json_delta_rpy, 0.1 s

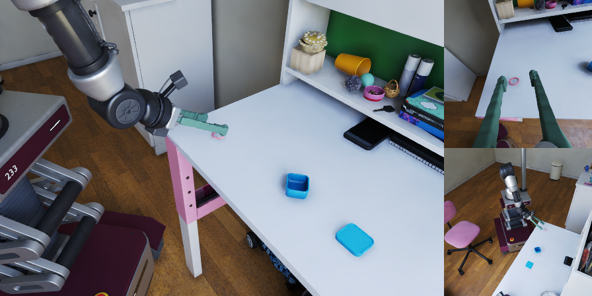R 541 153 67, 49 64 -59, 81 -59 2, 54. Camera 675 -447 521, -14 74 -65, 99 17 -1

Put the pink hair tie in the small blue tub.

{"arm": {"position": {"x": 0.1, "y": 7.4, "z": -5.3}, "rotation": {"roll": -0.5, "pitch": 0.7, "yaw": 0.0}}}
